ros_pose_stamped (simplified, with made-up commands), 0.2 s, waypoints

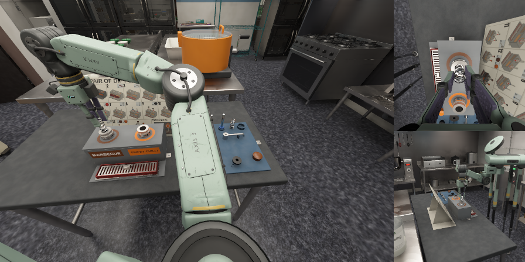R 507 501 1008, 0 0 -100, 92 39 0, 22. Base. Camera 235 25 1335, 69 22 -69, 30 -95 0
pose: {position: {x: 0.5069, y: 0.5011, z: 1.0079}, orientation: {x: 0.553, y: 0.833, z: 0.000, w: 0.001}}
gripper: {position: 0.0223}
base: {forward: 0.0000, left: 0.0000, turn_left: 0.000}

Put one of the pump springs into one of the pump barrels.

pose: {position: {x: 0.5069, y: 0.5011, z: 0.9939}, orientation: {x: 0.553, y: 0.833, z: 0.001, w: 0.001}}
gripper: {position: 0.0149}
